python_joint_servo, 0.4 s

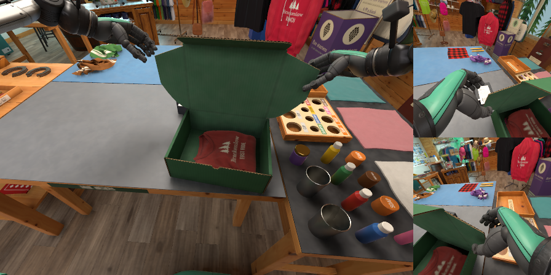R joints 82 66 -70 93 100 -43 39, 611 -222 255, 6 70 -71, 100 -7 2, 56, tips 15 11 124, 21 82 126, 4 82 125, -13 83 122, -27 85 109. L joints 110 54 -101 68 135 -49 11, 652 238 303, -5 -70 -71, -100 8 0, 56, tips 14 -11 125, 21 -82 125, 4 -82 126, -12 -83 121, -28 -85 109. Torso joints 251. Base. Head 6 40. Camera 135 9 504, 68 7 -73, 10 -100 -1
right.servo_j([1.439, 1.147, -1.223, 1.616, 1.753, -0.744, 0.677])
right.gripper.move(0.056)
right.move_thumb(0.015, 0.011, 0.124)
right.move_index(0.021, 0.082, 0.126)
right.move_middle(0.004, 0.082, 0.125)
right.move_ring(-0.013, 0.083, 0.122)
right.move_little(-0.027, 0.085, 0.109)
left.servo_j([1.923, 0.948, -1.760, 1.194, 2.352, -0.857, 0.196])
left.gripper.move(0.056)
left.move_thumb(0.014, -0.011, 0.125)
left.move_index(0.021, -0.082, 0.125)
left.move_middle(0.004, -0.082, 0.126)
left.move_ring(-0.012, -0.083, 0.121)
left.move_little(-0.028, -0.085, 0.109)
torso.move(0.251)
base.move(0.000, 0.000, 0.000)
head.move(0.097, 0.701)

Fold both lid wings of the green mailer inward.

right.servo_j([1.405, 1.164, -1.206, 1.624, 1.807, -0.702, 0.654])
right.gripper.move(0.047)
right.move_thumb(0.015, 0.016, 0.124)
right.move_index(0.021, 0.077, 0.126)
right.move_middle(0.004, 0.077, 0.125)
right.move_ring(-0.013, 0.078, 0.122)
right.move_little(-0.027, 0.080, 0.109)
left.servo_j([1.874, 0.947, -1.727, 1.184, 2.406, -0.846, 0.161])
left.gripper.move(0.048)
left.move_thumb(0.015, -0.015, 0.124)
left.move_index(0.021, -0.077, 0.125)
left.move_middle(0.004, -0.077, 0.125)
left.move_ring(-0.012, -0.078, 0.121)
left.move_little(-0.028, -0.080, 0.109)
